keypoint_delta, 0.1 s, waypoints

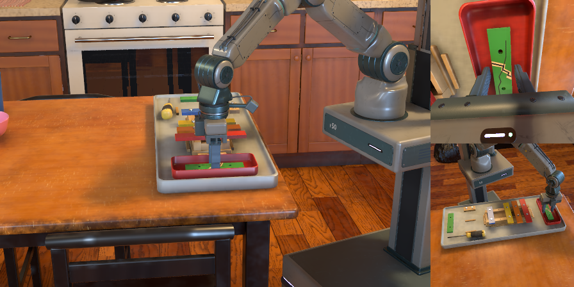R -6 588 1392, 0 100 0, 10 0 -100, 42. Camera 630, 0 36 93, 100 1 0

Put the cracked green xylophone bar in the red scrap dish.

R501499500498500504500500495
